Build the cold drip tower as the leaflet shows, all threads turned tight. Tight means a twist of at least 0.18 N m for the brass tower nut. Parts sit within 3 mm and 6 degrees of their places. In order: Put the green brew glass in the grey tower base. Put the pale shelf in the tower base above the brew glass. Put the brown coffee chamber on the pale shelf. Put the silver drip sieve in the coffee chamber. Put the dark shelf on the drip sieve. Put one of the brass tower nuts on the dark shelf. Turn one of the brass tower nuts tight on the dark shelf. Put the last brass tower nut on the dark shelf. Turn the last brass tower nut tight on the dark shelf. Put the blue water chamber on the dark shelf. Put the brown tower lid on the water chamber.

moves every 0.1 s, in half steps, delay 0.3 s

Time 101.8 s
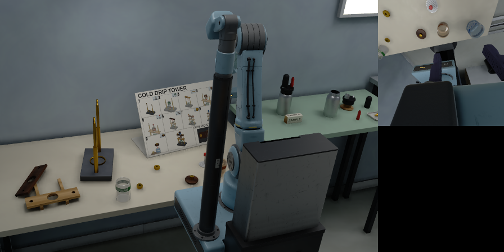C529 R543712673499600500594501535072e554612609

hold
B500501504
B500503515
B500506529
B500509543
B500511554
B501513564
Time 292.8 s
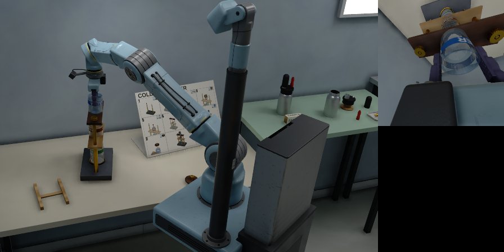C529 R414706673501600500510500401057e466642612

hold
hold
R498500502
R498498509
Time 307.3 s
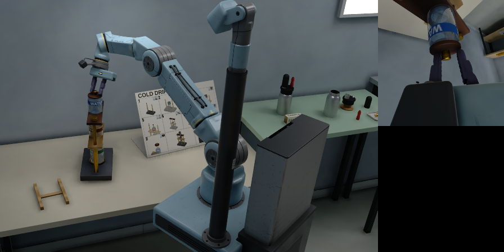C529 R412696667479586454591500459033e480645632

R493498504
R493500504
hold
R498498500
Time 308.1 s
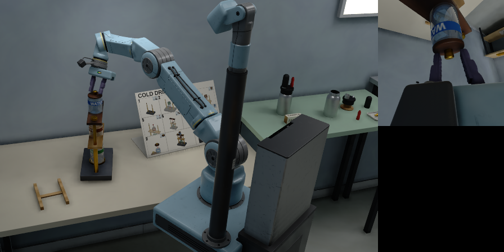C529 R411695667479586454591500459034e479647633

R509462494
R517456486
R535462474
R549476461
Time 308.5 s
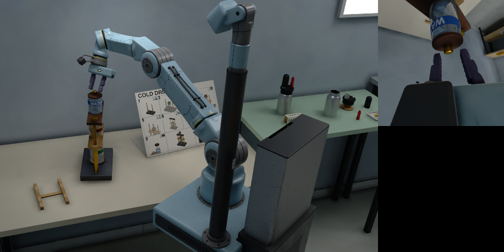C529 R412691667479586454591500459034e480645632

R559484452
R563488450
R554490456
R543492464
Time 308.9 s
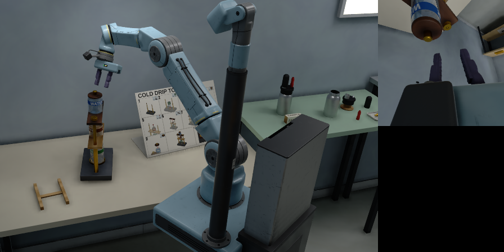C529 R422684659479586454591501459034e489629625

R530496477
R517496486
R509498494
hold
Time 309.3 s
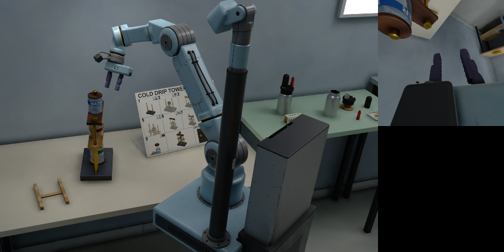C529 R431683651479586455591501459034e496618617

hold
hold
hold
hold
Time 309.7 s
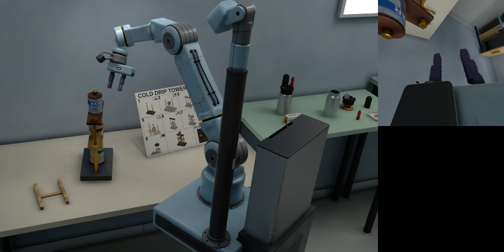C529 R433683650479586454591500459034e497617616

hold
hold
hold
hold
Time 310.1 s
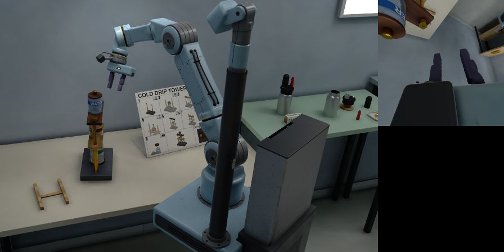C529 R433683650479586454591500459034e497617616

hold
hold
hold
hold
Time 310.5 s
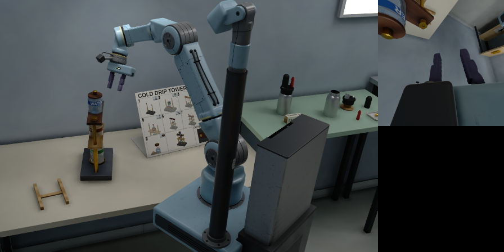C529 R433683650479586454591500459034e497617616

done
